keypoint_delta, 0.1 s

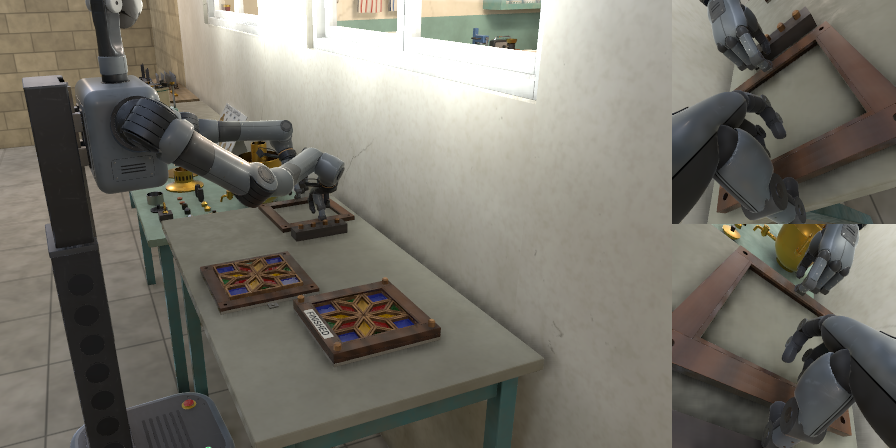R -69 700 1844, -1 100 3, -25 -3 97, 28, tips 17 16 107, 27 77 109, 6 44 75, -13 40 66. L -159 700 2042, 2 100 -2, -56 2 83, 28, tips 17 -16 108, 27 -77 109, 6 -44 75, -13 -40 67. Base. Camera 1547, -1 37 93, 100 2 0

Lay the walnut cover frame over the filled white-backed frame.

R500501500t500500500i499500501m500500500r500500500 L500501500503500497498501504t500500500i500500500m500500500r500500500 B500500500
